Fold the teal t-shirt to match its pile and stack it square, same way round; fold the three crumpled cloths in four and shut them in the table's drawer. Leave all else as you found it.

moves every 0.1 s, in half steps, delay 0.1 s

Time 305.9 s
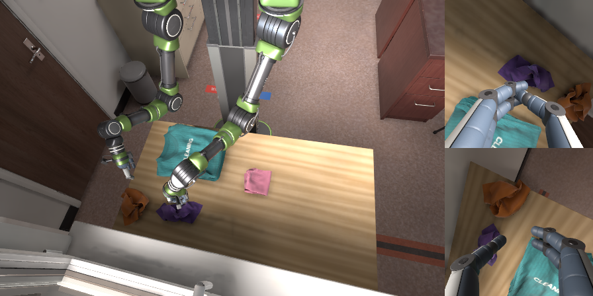C563 R365759356496598483469515594040t500471646i512528647m488528647e407745445 L425764321497599487404493473000t500498640i512505642m488505642e496729400

L511528503504496499500t500522503i500476506m500476506
L516544503508494498500t500526504i500476506
L521558506510492497500i500475507m500474507
L521566506510490499500t500523505i500474507m500475507
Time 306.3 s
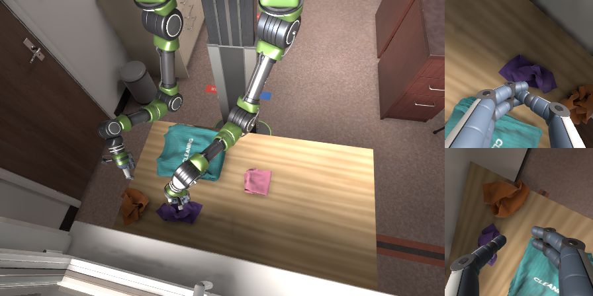C563 R365759356496598483469515594040t500471646i512528647m488528647e407745445 L426768321498599489404494471000t500502638i512503641m488502642e497730400

L523570505510490499500t500507502i500488502m500490502
L523570505510490499500t500501501i500495500m500496500
L523570505510490499500t500499501i500499500m500500499
L519570507510490499500t500498500i500501499m500501499
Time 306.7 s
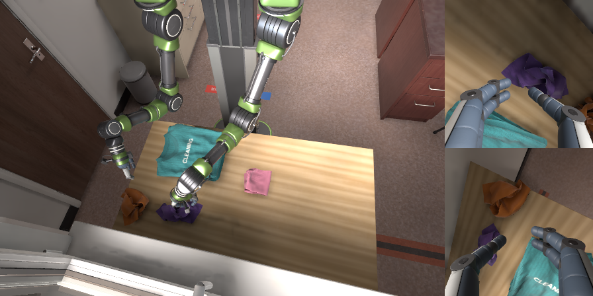C563 R365759356496598483469515594040t500471646i512528647m488528647e407745445 L429780322499600495406497466028t500524644i512478648m488479648e498731400

L516570505508492500500t500498501
L509570503i500502500m500501500
L507566502502496499500i500501500
L504558501t500499500m500501500
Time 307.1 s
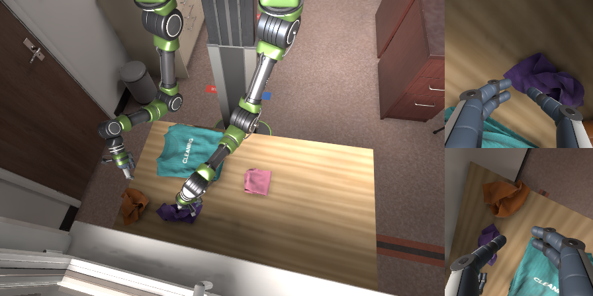C563 R365759356496598483469515594040t500471646i512528647m488528647e407745445 L432792323500600500408500461025t500522645i512480647m488479647e499731400

L503542501t500499500
L503524501i500501499
hold
Lt500499500m500501499
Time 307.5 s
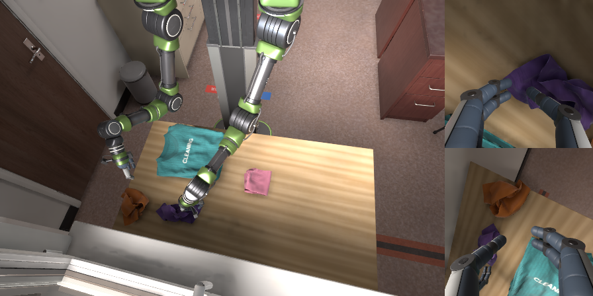C563 R365759356496598483469515594040t500471646i512528647m488528647e407745445 L432800323501600500408501460023t500521645i512480647m488480647e498730399

hold
hold
L501502502
L501516502498498501500
L499526503
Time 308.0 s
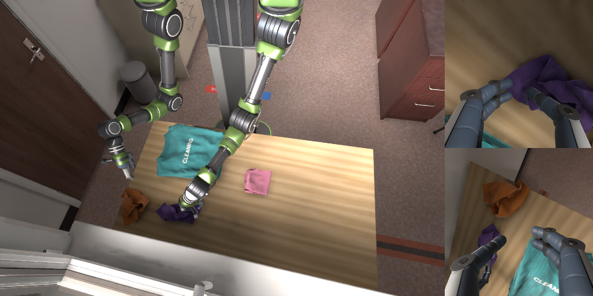C563 R365759356496598483469515594040t500471646i512528647m488528647e407745445 L432801323500600500408500460021t500520645i512481646m488481646e498730399

L501526502
L501516502501500502500
L503510501
L503508501
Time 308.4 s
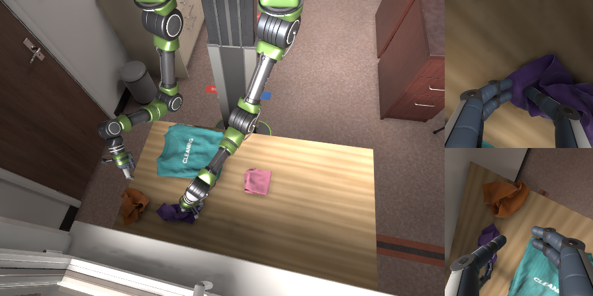C563 R365759356496598483469515594040t500471646i512528647m488528647e407745445 L432805323500600500409500459021t500520645i512481646m488481646e498729399

Lt500498500i500502500m500502500
Lt500495498i500504499m500504499
Lt500492497i500507498m500506498
L503504503t500494498i500505499m500505499
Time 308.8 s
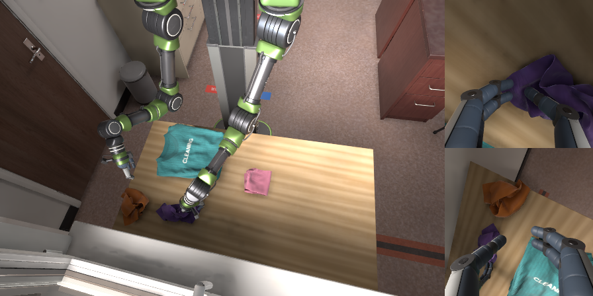C563 R365759356496598483469515594040t500471646i512528647m488528647e407745445 L432805323500600500409500460016t500517644i512484645m488484645e497728398

Lt500498500i500502500m500502500
Lt500501501i500499501m500499501
Lt500502501
Lt500502501
Lt500503501i500498501m500498501
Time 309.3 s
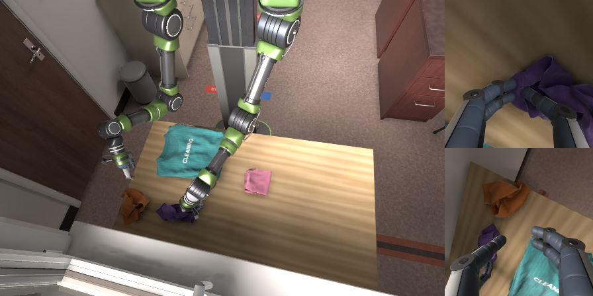C563 R365759356496598483469515594040t500471646i512528647m488528647e407745445 L431805323500600500409500460010t500514644i512487645m488487645e497729398

hold
L503504503t500499500i500500501m500500501
Lt500495498i500503499m500503499
Lt500493498i500505499m500505499
L503506503t500494498
L503504503t500496499m500504500
Lt500497499i500503500m500503500
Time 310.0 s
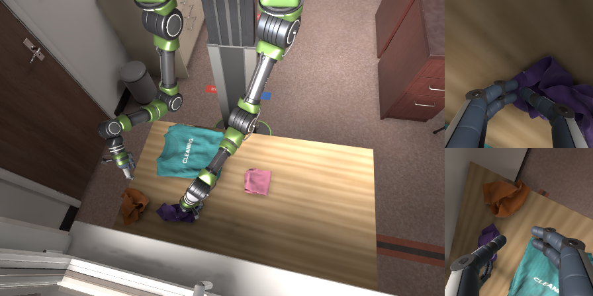C563 R365759356496598483469515594040t500471646i512528647m488528647e407745445 L432806323500600500409500460001t500509642i512491644m488490644e497729398

L503504503t500497500
Li500502500m500502500
Lt500498500i500502500
L503504503t500498499i500502500m500502500
L503506503t500497499i500502500m500502500
hold
Li500502500
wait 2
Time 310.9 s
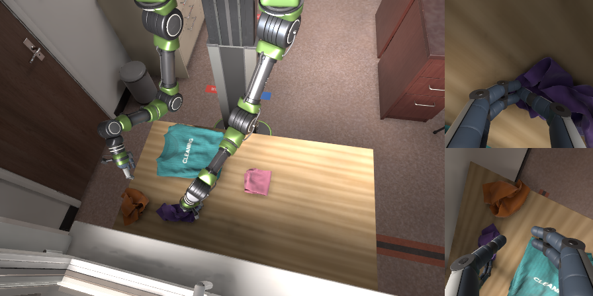C563 R365759356496598483469515594040t500471646i512528647m488528647e407745445 L432806323500600500409499460000t500505642i512495643m488495643e497728398

L501496504m500502500
L501486504
L499472503
L498456501t500497499i500503499
L496446501
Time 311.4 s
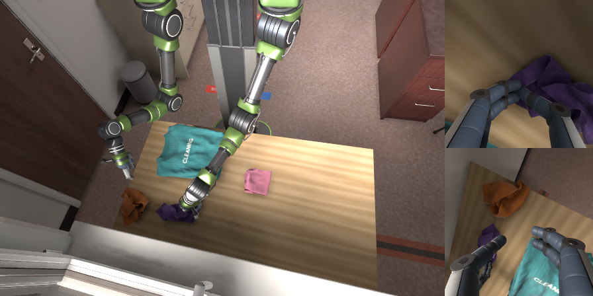C563 R365759356496599483469515594040t500471646i512528647m488528647e407745445 L431803323500600500409500460000t500505642i512495644m488495644e498729398

L496444499499500498500t500497499m500502499
L496444499
L495454497t500502504i500499503m500500503
L497470499
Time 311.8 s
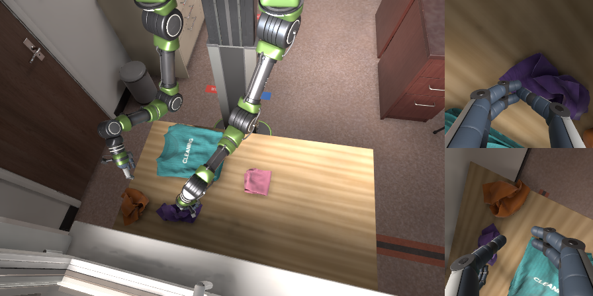C563 R365759356496598483469515594040t500471646i512528647m488528647e407745445 L430795322500600500409500460000t500505642i512495644m488495644e498729399

Lt500500503i500501502m500501502
Lt500498499i500502499m500502499
Lt500493497i500506498m500506498
Lt500491496i500508497m500508497
L503498501500502500500t500491496i500508497m500508497
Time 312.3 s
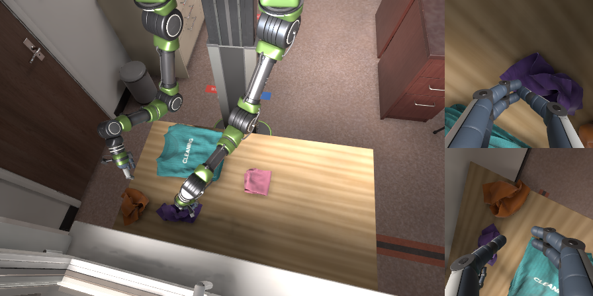C563 R365759356496598483469515594040t500471646i512528647m488528647e407745445 L430792322501600500409500460000t500505645i512496646m488496646e497729399

L503500503500506500500t500499498i500500499m500500499
L503500503500514500500t500512500i500488500m500488500
L504502505500522500500t500519501i500483500m500483500
L506504506500530500500t500518502i500483501m500482501
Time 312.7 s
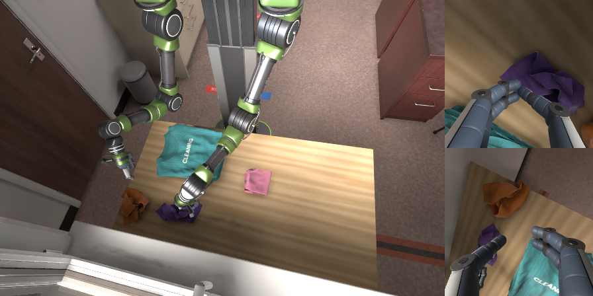C563 R365759356496598483469515594040t500471646i512528647m488528647e407745445 L430792322501600500407501464001t500510644i512492646m488492646e497729399

L507504508501536502500t500511501
L507504508501538502500
L505504509501538502500m500498500
L505504509500536500500
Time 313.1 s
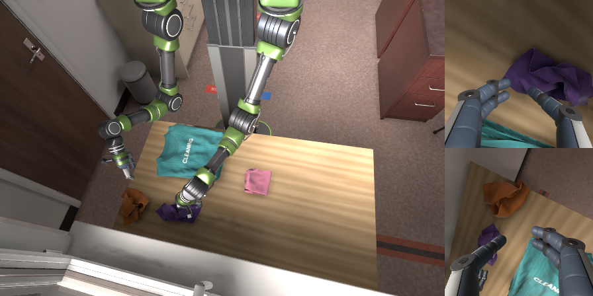C563 R365759356496598483469515594040t500471646i512528647m488528647e407745445 L430793323500600500401500483029t500524646i512478647m488477647e498728397

L504504507500536500500i500499500
L504504507500536500500
L506504506501538502500
L507508508501538502500
